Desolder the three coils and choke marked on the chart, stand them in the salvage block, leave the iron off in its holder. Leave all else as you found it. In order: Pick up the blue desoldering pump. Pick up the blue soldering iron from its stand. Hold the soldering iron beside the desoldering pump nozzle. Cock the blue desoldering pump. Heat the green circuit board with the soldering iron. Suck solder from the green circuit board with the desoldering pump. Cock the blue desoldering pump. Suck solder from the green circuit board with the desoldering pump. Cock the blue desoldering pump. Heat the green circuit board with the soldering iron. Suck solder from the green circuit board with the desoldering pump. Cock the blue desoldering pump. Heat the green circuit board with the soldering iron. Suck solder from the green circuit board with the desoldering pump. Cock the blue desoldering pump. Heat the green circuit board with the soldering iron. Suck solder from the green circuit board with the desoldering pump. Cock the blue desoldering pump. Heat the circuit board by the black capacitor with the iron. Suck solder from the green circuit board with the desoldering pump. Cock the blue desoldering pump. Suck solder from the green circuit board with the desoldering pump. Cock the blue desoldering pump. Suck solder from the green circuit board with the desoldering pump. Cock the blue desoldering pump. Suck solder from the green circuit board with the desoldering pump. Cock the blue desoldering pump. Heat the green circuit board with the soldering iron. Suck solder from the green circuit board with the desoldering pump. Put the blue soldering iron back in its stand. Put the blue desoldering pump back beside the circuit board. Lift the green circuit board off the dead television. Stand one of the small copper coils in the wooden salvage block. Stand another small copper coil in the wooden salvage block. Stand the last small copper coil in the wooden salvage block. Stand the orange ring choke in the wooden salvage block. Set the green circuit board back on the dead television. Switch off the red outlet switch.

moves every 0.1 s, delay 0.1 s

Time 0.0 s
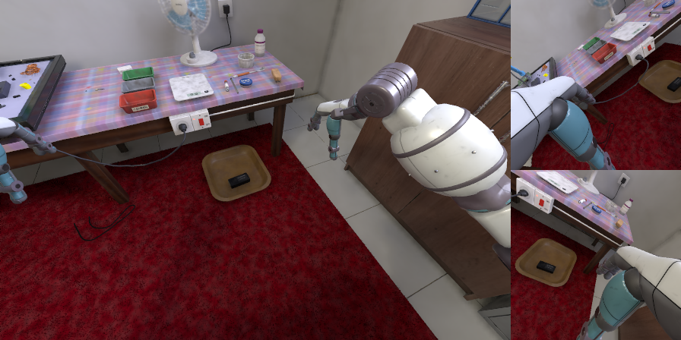C549 R552608377500600501474499597119t521486652i530630654m506630655e635601279 L372588324500600499526499404119t522514652i530370654m506370654e355599210 E485549

hold
R500499500 L500499500
R500495500e499496500 L500495500e499494499
R500490500e499491499 L500490500e498487497
R500484500e499486498 L500484499e499481496
R500481499e498482497 L500481499e500477495
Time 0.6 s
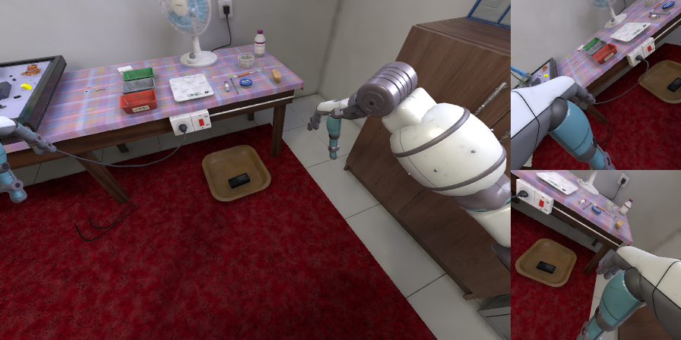C549 R551608377500600501474499597119t521486652i530630654m506630655e635600279 L372588325500600499526499404119t522514652i530370654m506370654e354597210 E485549

R500477500e498478496 L500477500e501474495
R500473500e498475497 L500473500e501470496
R500470500501500500500e498473498 L500470499501500500500e500469498
R500471500e498475498 L500471500e500471498
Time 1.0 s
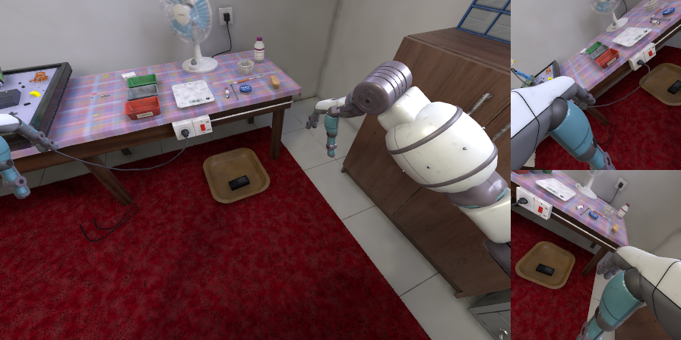C549 R550608381500600501475499597119t521486652i530630654m506630655e633601282 L371588328500600499526499404119t522514652i530370654m506370654e353596212 E485549

R500475500e498477497 L500475500e501474497
R500478500e497477497 L500478500e502475497
R500478500e498477497 L500478500e502475497
R500478500e498477497 L500478500e502476497
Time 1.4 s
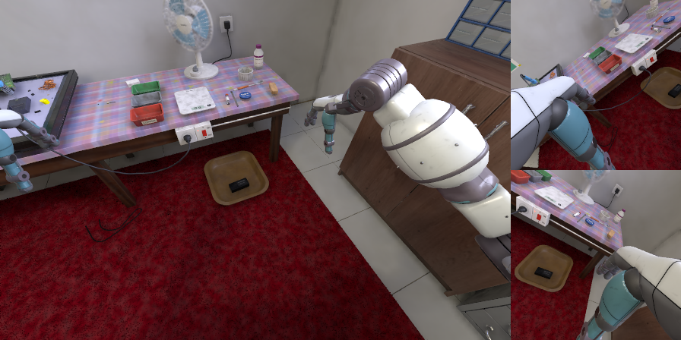C549 R550609384500600502474498597119t521486652i530630654m506630655e631602285 L370588332500600500526500404119t522514652i530370654m506370654e353596215 E485549

R500478500e498477497 L500477500e502476498
R500479500e498478497 L500479500e503476498
R500479500e498478497 L500479500e502476498
R500480500e498479497 L500480500e502477497
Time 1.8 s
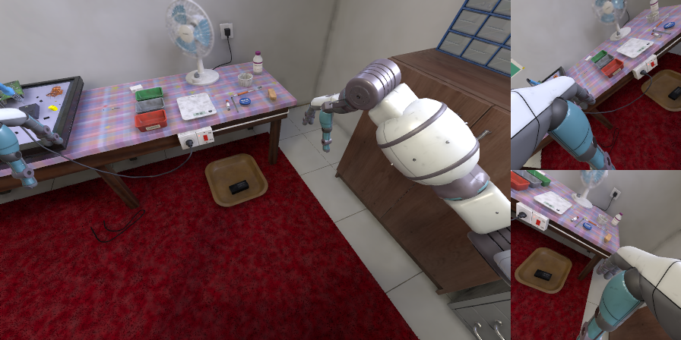C549 R549610387500600502474499597119t521486652i530630654m506630655e629603287 L369590335500600500526500404119t522514652i530370654m506370654e353597217 E485549

R500480500e498479497 L500480500e502477498
R500480500e498479497 L500480500e502477498
R500478500e498478498 L500478500e502477499
R500478500e498478498 L500478501e502477499
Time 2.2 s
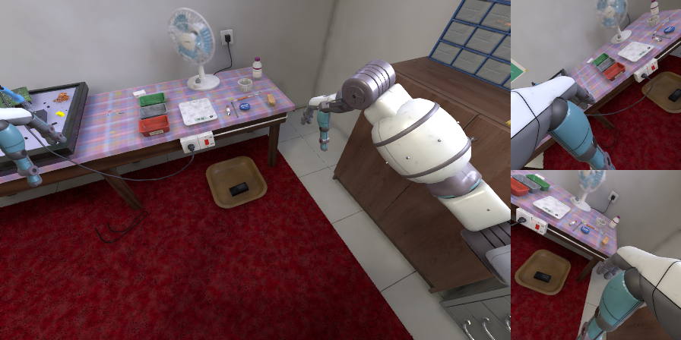C549 R548611390500600502474499597119t521486652i530630654m506630655e628604289 L368591338500600500526500404119t522514652i530370654m506370654e353597219 E485549

R500480500e498479498 L500479501e502477498
R500480500e498479498 L500480500e502477498
R500478501e498478499 L500478500e501477499
R500478501e498479499 L500479500e502478499
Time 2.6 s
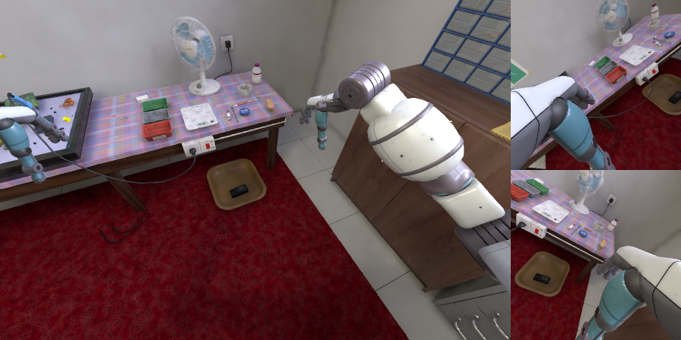C549 R547613393500600501474499597119t521486652i530630654m506630655e626606290 L368592340500600500526500404119t522514652i530370654m506370654e353599221 E485549

R500478500e498479499 L500478500e501478500
R500479500e498479499 L500478500e501478500
R500479500e498479499 L500479500e501478500
R500480500e498480499 L500480500e501478499
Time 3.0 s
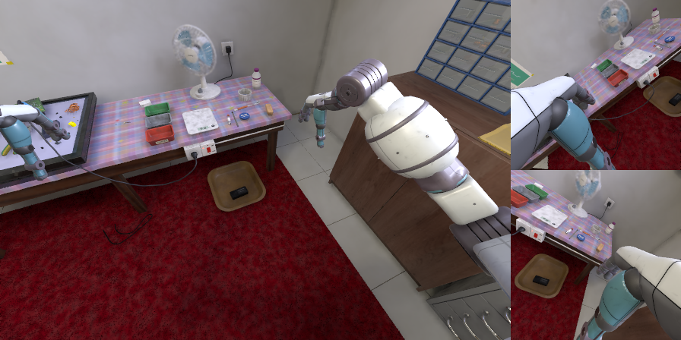C549 R547613395500600502474499597119t521486652i530630654m506630655e625606292 L367592343500600500526500404119t522514652i530370654m506370654e353598224 E485549

R500479500e498480499 L500480500e501478500
R500479500e498480500 L500478500e501478500
R500479500e498480500 L500479500e501479501
R500480500e498481500 L500480500e501479500
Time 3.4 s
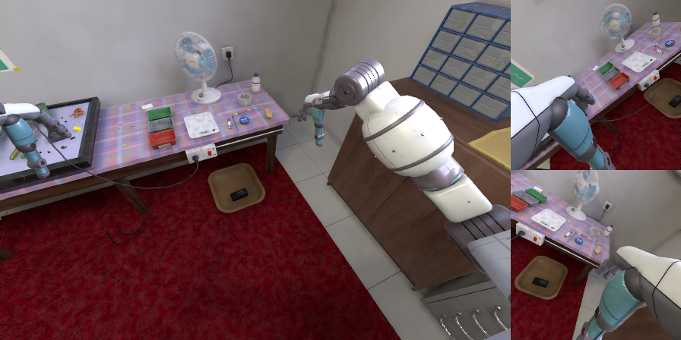C549 R546613397500600502474499597119t521486652i530630654m506630655e623606294 L367593345500600500526500404119t522514652i530370654m506370654e352598225 E485549

R500483500499500500500e498482498 L500484500e501480499
R500488500e498484497 L500488500499500500500e502482497
R500493500e498489497 L500493500e502488498
R500498499e499497498
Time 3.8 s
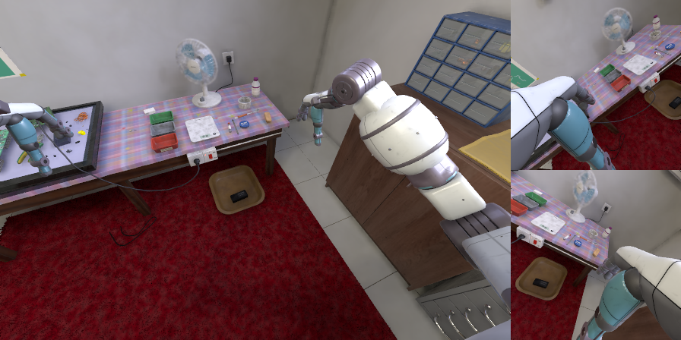C549 R545615399500600501474499597119t521486652i530630654m506630655e622608295 L366595347500600499526499404119t522514652i530370654m506370654e353599227 E485549

hold
hold
hold
hold
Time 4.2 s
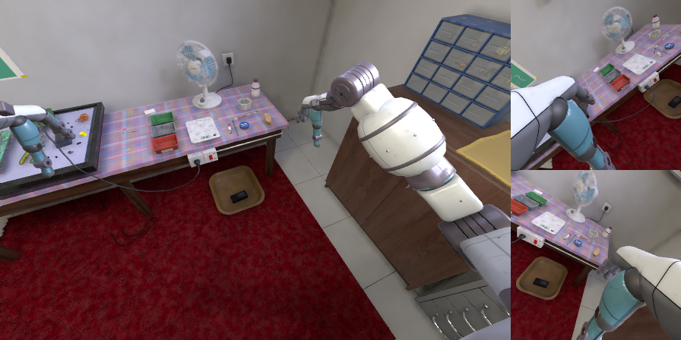C549 R545616399500600501474499597119t521486652i530630654m506630655e622609295 L366595347500600499526499404119t522514652i530370654m506370654e353600227 E485549

hold
E506498
E528492
E561482
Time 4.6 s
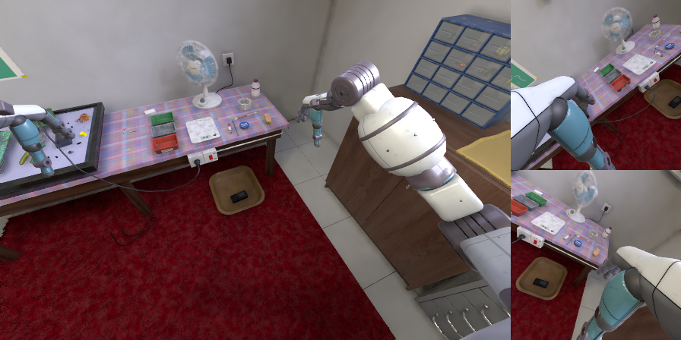C549 R547616399500600501475499597119t521486652i530630654m506630655e623609294 L367595348500600499525499403119t522514652i530370654m506370654e353600228 E486549

E597471
E624462
E636459
E632460
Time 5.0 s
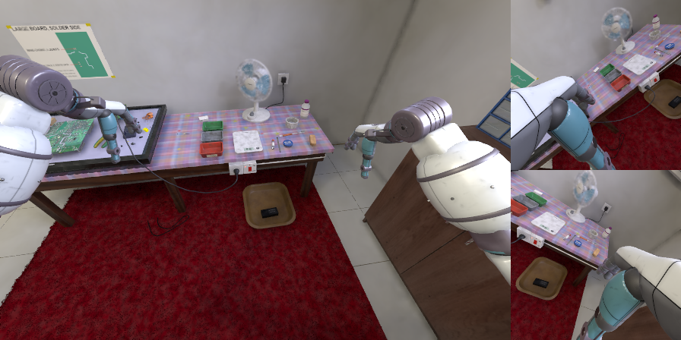C543 R605618368500600501513499599119t521486652i530630654m506630655e637611243 L419597387499600499488499401119t522514652i530370654m506370654e362602281 E507543

E610467
E575477
hold
hold
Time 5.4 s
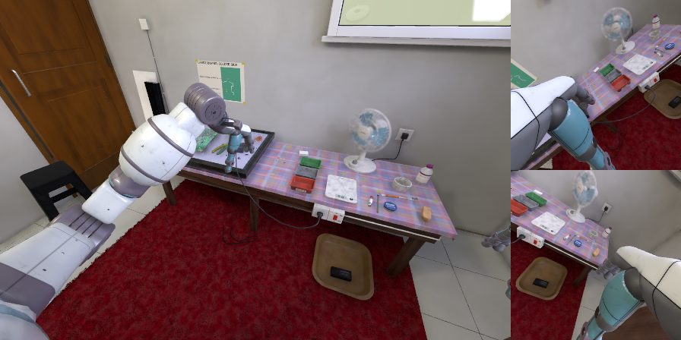C535 R654621308500600500554499584119t521486652i530630654m506630655e629614181 L494600404499600500447499415119t522514652i530370654m506370654e396605332 E532535

hold
hold
hold
hold
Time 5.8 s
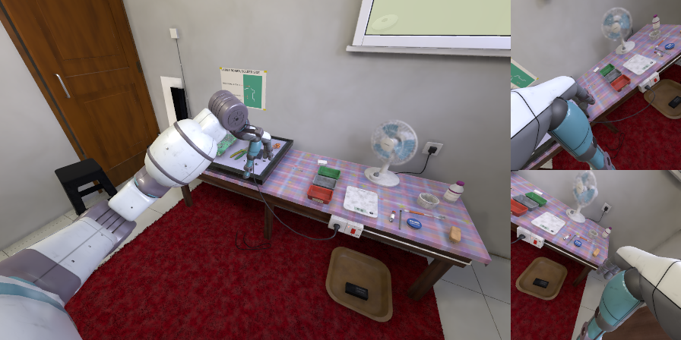C534 R656621302501600500557499582119t521486652i530630654m506630655e628614176 L500600404499600500444499417119t522514652i530370654m506370654e400605336 E534534

R486485506501496499500 L515495490501507500500
R471470511503492498500 L529490480502515500500
R460462512504490498500 L537488473502519500500
R457465507503490499500 L534489472502519499500
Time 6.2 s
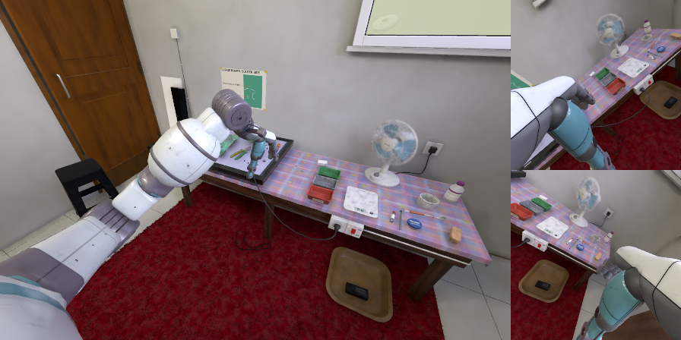C534 R649613305502600503551496586119t521486652i530630654m506630655e628613179 L507598399499600501434500425119t522514652i530370654m506370654e405605338 E534534

R454467503502490499500 L533491469501519499500
R452471499501489499500 L530492468501520500500
R451475494500489500500 L528494466500520500500
R451479489499489501500 L525495465500519500500
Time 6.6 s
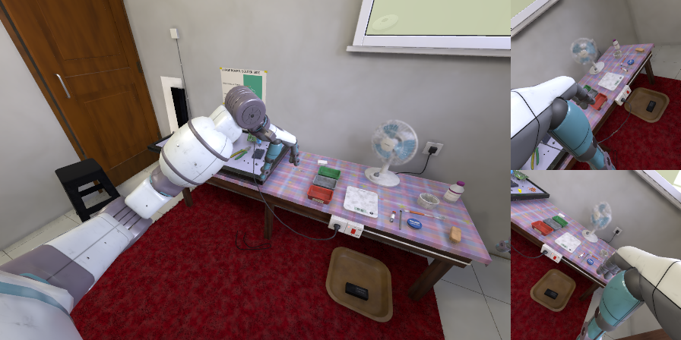C534 R633602306504600506540493592119t521486652i530630654m506630655e629612183 L519595389500600504418502442119t522514652i530370654m506370654e410605340 E534534

R451484482498490502500 L522497463499519500500
R451487478497491502500 L519498461498519500500
R453491473495491502500 L516500459497519500500
R458494472495492503500 L513501461497518500500
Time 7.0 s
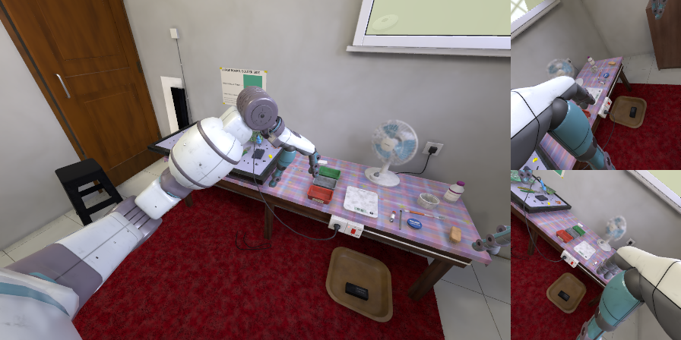C534 R611594298503600504525495597119t521486652i530630654m506630655e630611184 L529593372500600503405501469119t522514652i530370654m506370654e417607341 E534534

R473498481496495503500 L507502474497512500500
R489500492 L503501489
hold
hold
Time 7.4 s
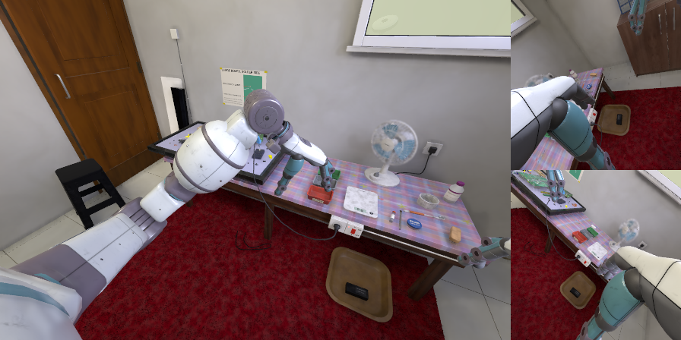C534 R601594292500600500519500598119t521486652i530630654m506630655e630611183 L532594363500600501401500483119t522514652i530370654m506370654e418608341 E534534

hold
E492505
E468516
E434533
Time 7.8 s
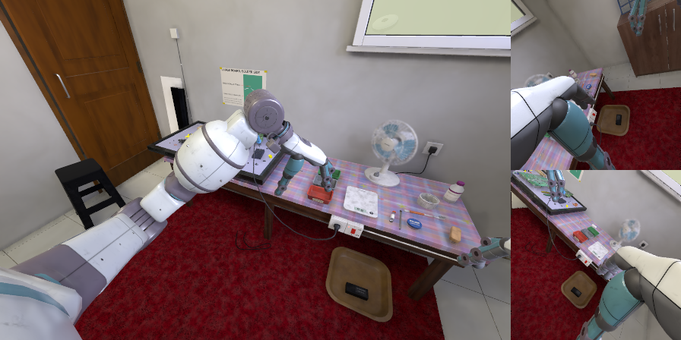C534 R601594292500600500519500598119t521486652i530630654m506630654e630611184 L531594363500600500402500482119t522514652i530370654m506370654e418608341 E534534

E403548
E388556
E393554
E419541
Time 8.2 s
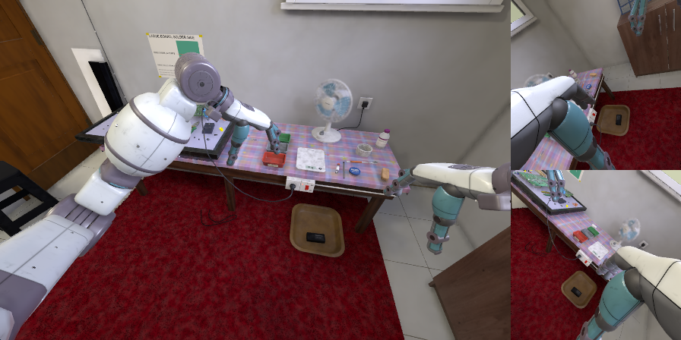C545 R571590327500600500482500598119t521486652i530630654m506630654e638607237 L480590368500600500415500447119t522514652i530370654m506370654e382604305 E513545

hold
hold
hold
hold
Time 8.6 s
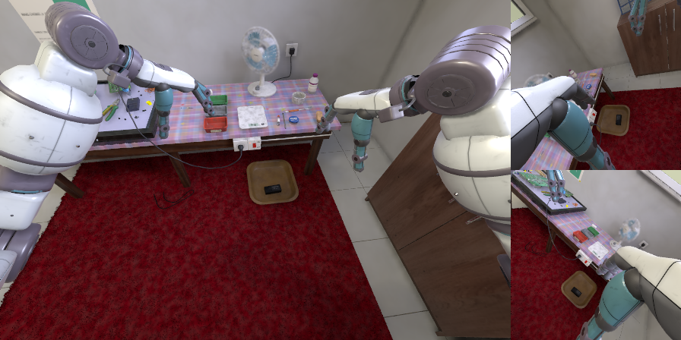C552 R548588342500600500461500592119t521486652i530630654m506630655e633605268 L450588362500600500428500430119t522514652i530370654m506370654e369602280 E500552

hold
hold
hold
hold
